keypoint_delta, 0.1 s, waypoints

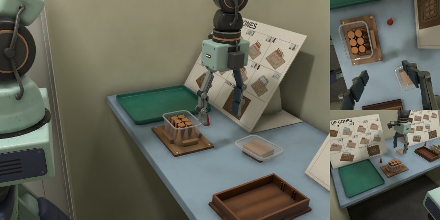R 138 373 792, -1 100 0, 88 1 48, 91. Camera 476, 0 42 91, 100 0 0

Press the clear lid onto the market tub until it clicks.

R524505491495501494509498508
